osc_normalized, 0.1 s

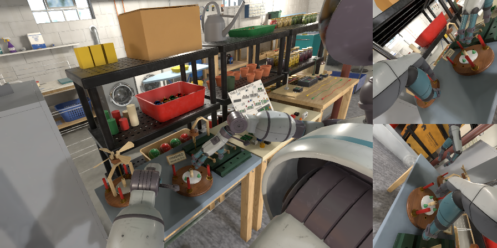R 683 -10 902, 36 2 -93, 11 99 6, 119, tips 22 -14 152, 29 129 154, 6 130 155. L 662 291 928, 33 2 -94, -85 45 -28, 16, tips 21 -33 153, 23 -84 155, 9 -54 93. Base. Camera 1 453 1546, 79 -42 -46, -52 -85 -11

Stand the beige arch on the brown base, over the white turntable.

[0.032, -0.017, 0.044, 0.013, 0.015, -0.055, -0.98, -0.001, 0.041, 0.014, 0.001, -0.021, 0.006, 0.000, 0.000, 0.000, 0.000, 0.000, 0.000, 0.000, 0.000, 0.000, 0.74, 0.000, 0.000, 0.000, 0.000, 0.000, 0.000, 0.000, 0.000, 0.000, 0.000, 0.000, 0.000]
